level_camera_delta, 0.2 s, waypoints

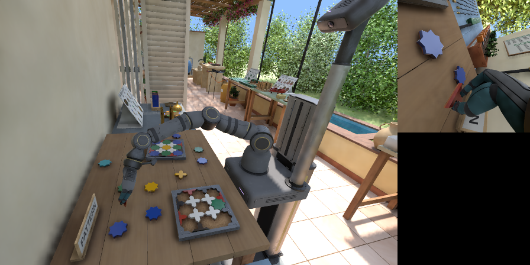R -239 512 479, -40 91 -7, 18 1 -98, 6, tips 13 25 105, 13 51 106, 5 37 56. Base. Camera 561, 3 43 90, 100 -7 0

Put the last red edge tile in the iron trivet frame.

R544495493500522500494t500508498i501492498m500500500
